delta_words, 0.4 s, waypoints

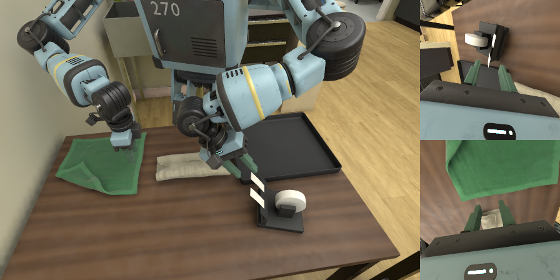R -252 532 479, 0 100 0, -12 -1 99, 38. L 85 478 368, 60 79 -11, -78 61 14, 40. Base. Camera 623, -1 70 71, 100 2 0

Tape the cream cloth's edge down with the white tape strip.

R down 1 L right 4 down 5 away 1 cw 1 B500500500
